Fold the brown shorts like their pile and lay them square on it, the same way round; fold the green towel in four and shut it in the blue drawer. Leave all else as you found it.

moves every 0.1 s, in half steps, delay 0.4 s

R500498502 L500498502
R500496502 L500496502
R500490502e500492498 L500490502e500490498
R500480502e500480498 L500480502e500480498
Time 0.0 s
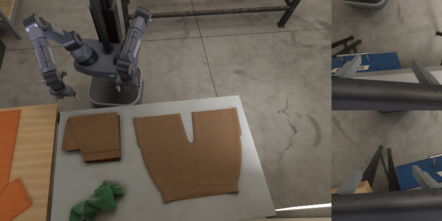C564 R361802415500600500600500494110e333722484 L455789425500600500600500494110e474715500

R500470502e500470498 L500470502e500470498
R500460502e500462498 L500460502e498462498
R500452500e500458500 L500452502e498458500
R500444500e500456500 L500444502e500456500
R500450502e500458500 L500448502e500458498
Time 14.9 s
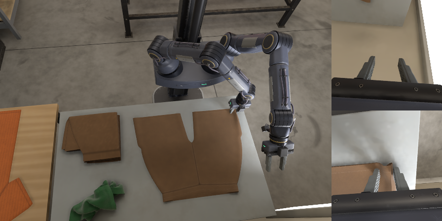C564 R614800399499600500599501512029e558689414 L623733298509571430599500512050e620670415

R493508502501500498490
hold
R495508503500500500490
R495508503500500500490
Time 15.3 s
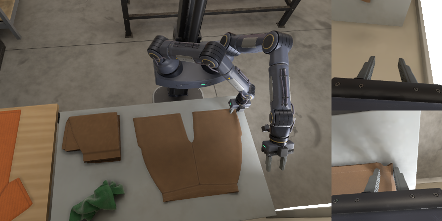C564 R614800399500600500599500512029e558688414 L623733298509571430599500512050e620670415

R497508503502500499497
R495508503
hold
R495508503
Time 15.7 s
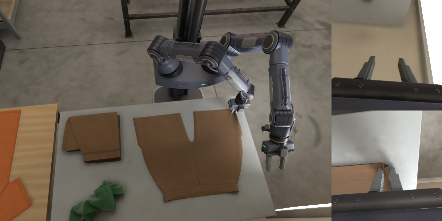C564 R613800398500600500599500512010e557688414 L623733298509571430599500512050e620670415

R493508502500500500500
hold
hold
hold
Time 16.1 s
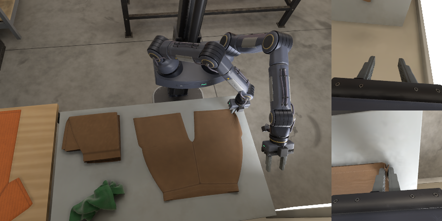C564 R613800398500600500599500512007e557688413 L623733298509571430599500512050e620670415

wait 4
R493500502
R491492504
R489480501
R487468501501500498500
R485464500500500494495
R484466499501500488500
R479468500502500486500
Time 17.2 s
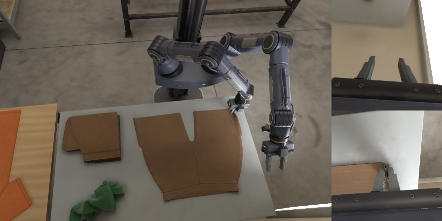C564 R612799399500600500599500512006e556687413 L623733298508571430599500512050e620670415

R475470499502500486500
R477478500501500488500
R482484499501500490500
R489492501
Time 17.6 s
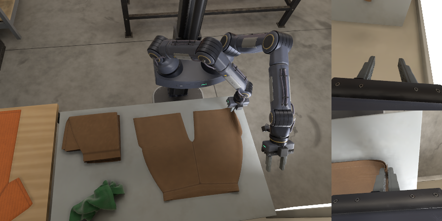C564 R610792398505600501599495512005e551681413 L623732298508571430599500512050e620670415

hold
hold
hold
R494494500501500498500 L490508497
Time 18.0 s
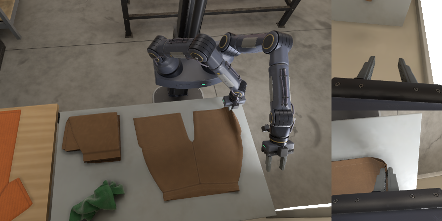C564 R605788398513599502598486512004e542675411 L623733298508571430599500512050e620670415

R490490499502500494500 L483518493
R484484499500500492500 L472532488
R479482500501500490500 L467540484
R479480500501500490500 L465546484
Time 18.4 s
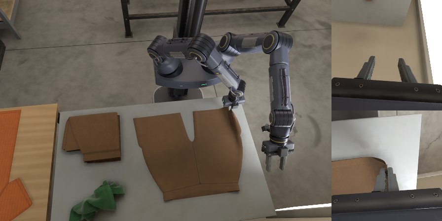C564 R605787398514599502598486511004e542675411 L623733298509571430599500512050e620670415

R477482500501500490500 L467548486
R479482500501500490500 L468548487
R477484500501500490500 L470548489
R477484500503500490500 L474552490
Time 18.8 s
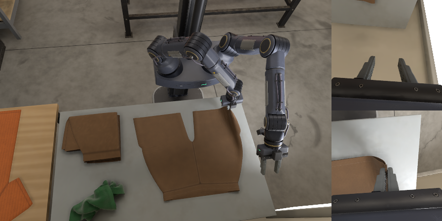C564 R602785397519598502598481511004e537672410 L618739295508571430599500512050e617673411

R478484498501500488500 L473552492
R478486498501500488500 L475552493
R477488500501498490500 L476550491
R475488499500500492500 L476554491
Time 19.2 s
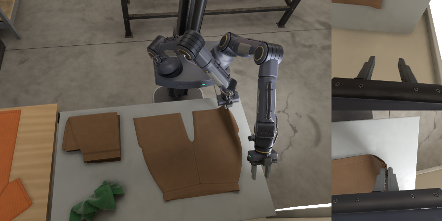C564 R598781397526597503596474511004e529669409 L612750292509571430599500512050e612678405

R473490499502500492500 L477554493
R473490499502500492500 L478556496
R473492500502500494500 L480556496
R475492499500500494500 L482556497
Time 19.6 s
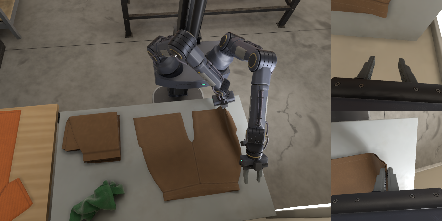C564 R593779396534594504593466511004e520667407 L607761289509571430599500512050e607683400

R475492499500500494500 L482556497
R477494500502500494500 L486546498
R484496499501500496500 L490534499
L496516501
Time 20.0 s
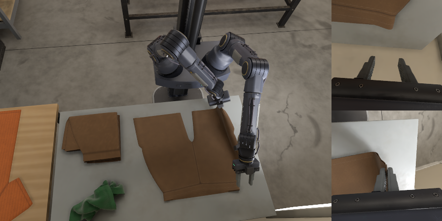C564 R588777395538592505592462511004e513666406 L603773288509571430599500512050e601690396

hold
R499498504
hold
R499498502
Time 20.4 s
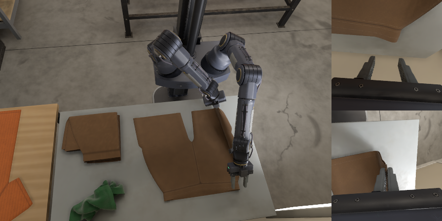C564 R584776395542591505590458510004e506666405 L600783287509571430599500512050e597697393

hold
L501498502
R502500501
L501498502
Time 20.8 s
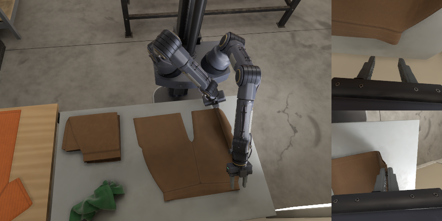C564 R583776395542591505590458510004e506666405 L600784287509571430599500512050e597697392

hold
hold
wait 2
L503504503
L505510506
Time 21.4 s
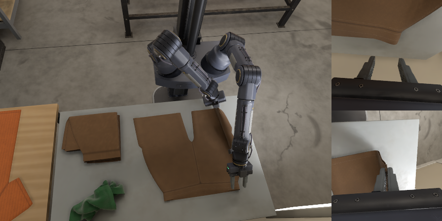C564 R584776395542591505590458510004e506666405 L600784287509571430599500512050e597697392

L508518509
L507522510
L509526511
L506524508
L505524506
L501526502
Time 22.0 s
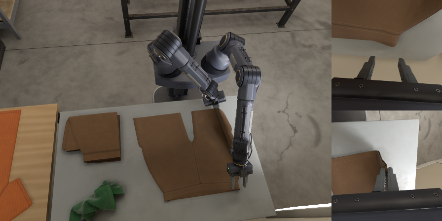C564 R584776395542591505590458510004e506666405 L601786287508571430599500512050e597698392

L499526502
L499526502
L499520504
L499514504
